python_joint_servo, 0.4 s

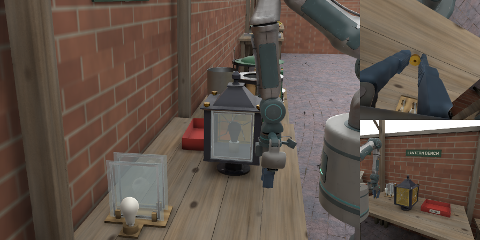R joints -16 46 142 3 -8 -2, 328 85 116, 0 -1 -100, -27 96 -1, 22. Torso joints 301. Base. Camera 166 1273 684, 35 -89 -29, -93 -36 -1
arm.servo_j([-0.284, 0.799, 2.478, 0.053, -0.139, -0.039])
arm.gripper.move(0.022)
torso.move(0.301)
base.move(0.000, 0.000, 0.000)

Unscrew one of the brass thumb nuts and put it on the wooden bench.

arm.servo_j([-0.352, 1.068, 2.379, 0.005, -0.317, 0.092])
arm.gripper.move(0.019)
